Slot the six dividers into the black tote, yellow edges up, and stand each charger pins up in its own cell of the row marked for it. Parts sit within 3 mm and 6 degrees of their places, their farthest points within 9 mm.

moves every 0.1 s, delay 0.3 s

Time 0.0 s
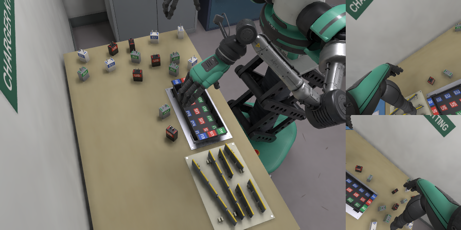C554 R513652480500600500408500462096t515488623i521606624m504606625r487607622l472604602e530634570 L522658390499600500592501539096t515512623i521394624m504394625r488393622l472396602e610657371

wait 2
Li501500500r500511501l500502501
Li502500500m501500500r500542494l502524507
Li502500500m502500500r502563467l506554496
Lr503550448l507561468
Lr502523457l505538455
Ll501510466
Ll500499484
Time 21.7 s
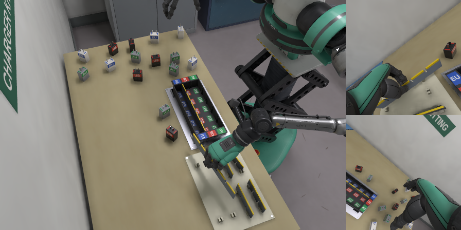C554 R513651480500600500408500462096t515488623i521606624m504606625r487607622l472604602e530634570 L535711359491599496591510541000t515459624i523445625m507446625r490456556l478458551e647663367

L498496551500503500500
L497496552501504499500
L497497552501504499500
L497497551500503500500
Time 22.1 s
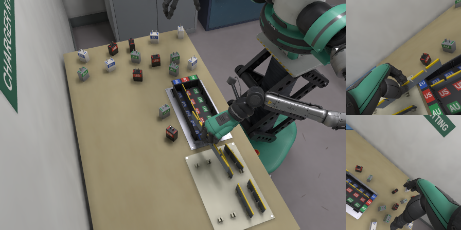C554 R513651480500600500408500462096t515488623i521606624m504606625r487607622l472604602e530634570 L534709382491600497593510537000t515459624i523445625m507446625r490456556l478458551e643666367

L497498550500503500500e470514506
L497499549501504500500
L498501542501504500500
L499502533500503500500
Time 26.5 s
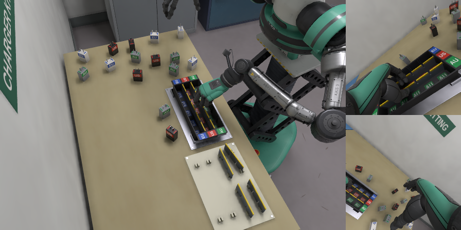C554 R513651480500600500408500462096t515488623i521606624m504606625r487607622l472604602e530634570 L533718428488599501596511527014t515467625i524439625m507438625r490460564l479461558e625681373

L521500449499499499500
L521500449
L522501449
L522501449500499499500
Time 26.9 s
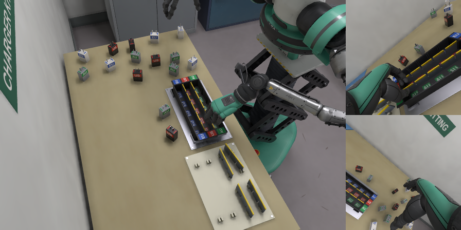C554 R513651480500600499408500462096t515488623i521606624m504606625r487607622l472604602e530634570 L543716404489599499595511528014t515467625i524439625m507438625r490460566l478461559e646667368

L522501449
L522500448499499500500
L522500448499499500500e519482509
L522501449
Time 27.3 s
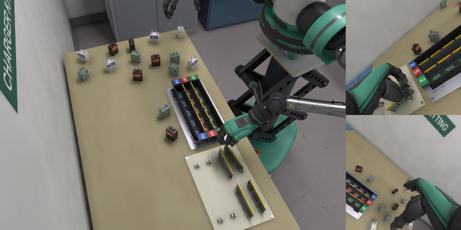C554 R513651480500600499408500462096t515488623i521606624m504606625r487607622l472604602e530634570 L551716384490599499595510529014t515467625i524439625m507438625r490460566l478461559e661652369

L521501449500499499500
L521500450499499499500
L521500452
L518501459
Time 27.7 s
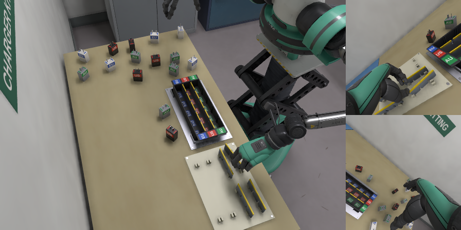C554 R513652480500600500408500462096t515488623i521606624m504606625r487607622l472604602e530635570 L561716359490599498595510530014t515467625i524439625m507438625r490460566l478461559e669644373

L514501468500499500500
L507500483
hold
hold
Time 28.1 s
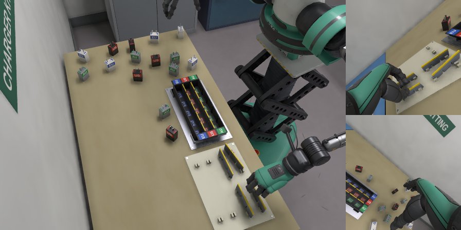C554 R513651480500600499408500462096t515488623i521606624m504606625r487607622l472604602e530634570 L569717340491600497595510531014t515467625i524439625m507438625r490460566l478461559e671641374

hold
L501500500
L500501501
L499506505499500499500
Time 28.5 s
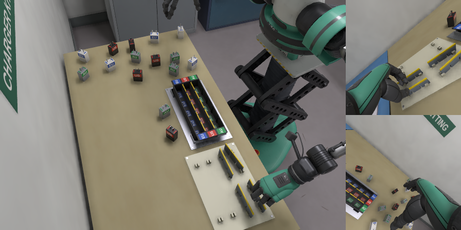C554 R513651480500600500408500462096t515488623i521606624m504606625r487607622l472604602e530634570 L571717334491600497594510532014t515467625i524439625m507438625r490460566l478461559e671642374

L497511510
L498513508
L499512503t500496500i500502500m500503500
L500510500t500494500i500505500m500505500
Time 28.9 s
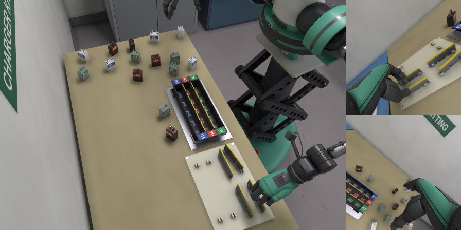C554 R513651480500600500408500462096t515488623i521606624m504606625r487607622l472604602e530634570 L571718335492600497594509532014t515467625i524439625m507438625r490460566l478461559e671642374

L501507500m500505500
L501503500t500495500i500505500m500505500
Lt500495500i500505500m500505500
Li500505500m500505500
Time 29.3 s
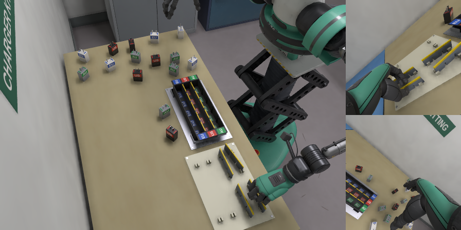C554 R513651480500600500408500462096t515488623i521606624m504606625r487607622l472604602e530634570 L571723337492600496594509532009t515464625i524440625m507441625r490460566l478461559e669643373

Lt500497499i500502500m499501500
Lt501489496i499503498m499504497r500500499l500500499
Lt501481493i498506497m499507496r500500497l501500497
Lt502478491i498509496m499510495
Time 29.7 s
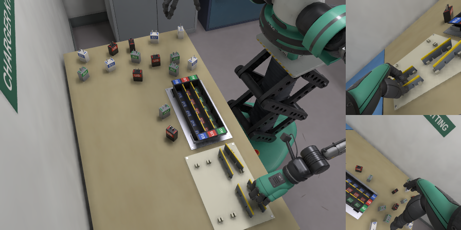C554 R513651480500600500408500462096t515488623i521606624m504606625r487607622l472604602e530634570 L571724337492600496594509532000t515461625i524446626m507446626r490460566l478461559e669643373

Lr500500497l501499497
L500498500i498510496m499510495r500500497l501499497
L500495500
L500493500r500500497l500500498
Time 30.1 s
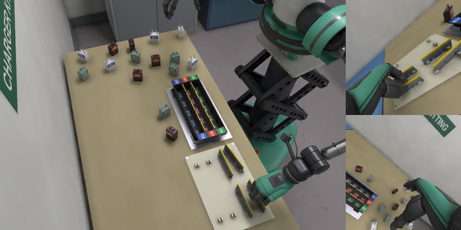C554 R513651480500600500408500462096t515488623i521606624m504606625r487607622l472604602e530634570 L571724337492600496594509532000t515459625i524446625m506446626r490460563l479461557e669643373

L500491500
L500489500r500499497l500500498
L500488500
L500489500
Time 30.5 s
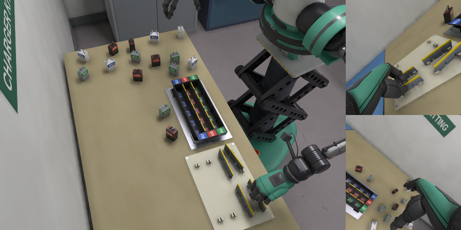C554 R513651480500600500408500462096t515488623i521606624m504606625r487607622l472604602e530634570 L571723337492600496594509532000t515458624i524446625m505446626r490460560l479460554e670643373

L500489500i497510496r499499499l500499499
L500493500
hold
Lr500499499l500499499
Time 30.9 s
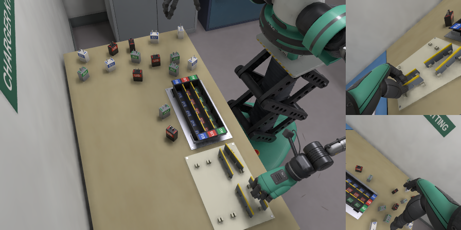C554 R513651480500600500408500462096t515488623i521606624m504606625r487607622l472604602e530634570 L571718337492600496594509532000t515458624i524446625m505446626r491459557l479460552e671641374

hold
L499498502500502500500t502481492r500499499
L495491511500508500500t502482493i498510496
L489484523500515500500t502483493i498509496m500509495
L484485535500518500500t502484494
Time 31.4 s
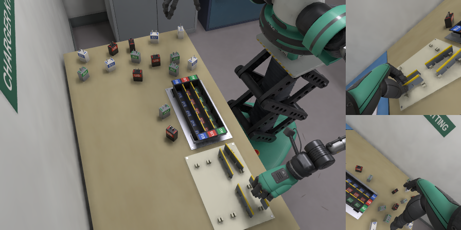C554 R513651480500600500408500462096t515488623i521606624m504606625r487607622l472604602e530634570 L571716337492600496594509532000t515458624i523446625m505446625r490458556l478459551e671641374

L480489544501519501500i498508497m500508496
L478493547501519501500
L477495548500519500500t501485494i499508497
L477496548500518500500
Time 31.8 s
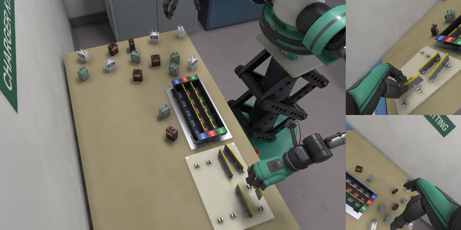C554 R513651480500600500408500462096t515488623i521606624m504606625r487607622l472604602e530634570 L568712344491600497598509517000t515459625i523446625m506446625r490457556l478458551e671641374

L478498548501518500500
L478498548501518501500
L477498548500519501500
L478498548500519500500
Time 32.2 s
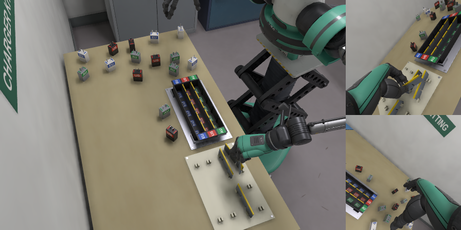C554 R513651480500600500408500462096t515488623i521606624m504606625r487607622l472604602e530634570 L558709364491600500599509489000t515459625i523446625m506446625r490457556l478458551e667646371

L478498548501518500500e468523494
L478498548501518501500
L477498548501519501500
L478499548501519500500
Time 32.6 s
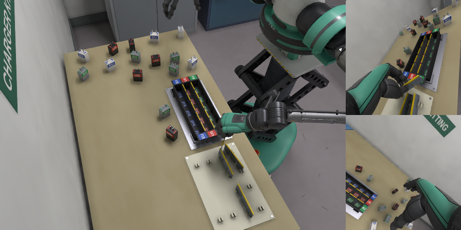C554 R513651480500600500408500462096t515488623i521606624m504606625r487607622l472604602e530634570 L548708388491600503591510459000t515459624i524446625m506446625r490457556l478458551e656656368

L477498547500518500500
L477499548500518501500e454518507
L478499548501518501500e453515510
L478499547501518500500e452515515
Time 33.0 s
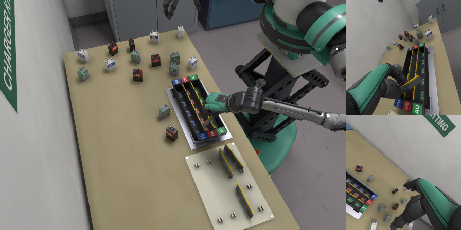C554 R513651480500600500408500462096t515488623i521606624m504606625r487607622l472604602e530634570 L539708407492599506578511438000t515459624i524446625m506446625r490457556l478458551e639667367

L479500545500518500500e453512518
L482502539500518501500e459508519
L486504531501518501500
L490505522501514500500
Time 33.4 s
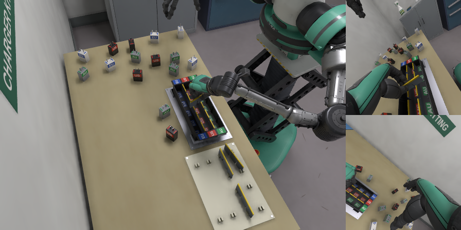C554 R513652480500600500408500462096t515488623i521606624m504606625r487607622l472604602e530634570 L528707430494599509555511417000t515459624i524446625m506446625r490457556l478458551e618674372

L493506515500509500500
L497504507
hold
hold
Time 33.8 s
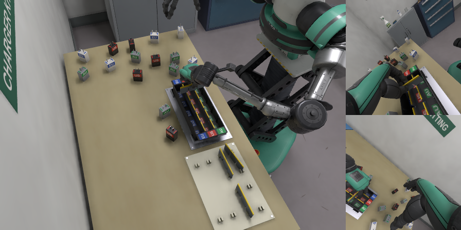C554 R513651480500600500408500462096t515488623i521606624m504606625r487607622l472604602e530634570 L522709443496599511534511407000t515459624i524446625m506446625r490457556l478458551e603677380

L500500500
hold
L499504501499500500500
L499508501498500499500
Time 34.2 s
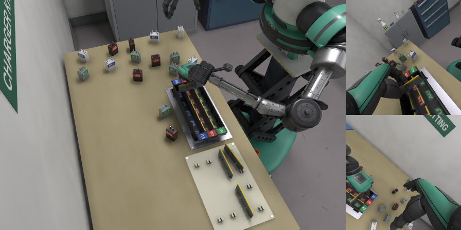C554 R513651480500600500408500462096t515488623i521606624m504606625r487607622l472604602e530634570 L521710446497599511529511405000t515459624i524446625m506446625r490457556l478458551e601678382

L499509501
L500509500
L500511500
L500512500
